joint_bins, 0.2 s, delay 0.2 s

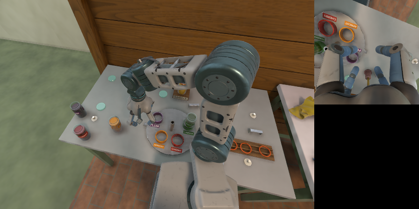R joints -14 -56 6 122 0 53 7, 328 329 158, 0 -1 -100, 45 89 -1, 75, tips 0 -47 158, 47 0 158, 0 47 157, -47 0 157. Torso joints 595. Base. Camera 10 180 756, 56 13 -82, 23 -97 0

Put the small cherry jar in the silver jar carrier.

109 137 147 102 127 134 138 119 128 128 128 128 128 128 128 128 128 128 128 128 128 128 128 128
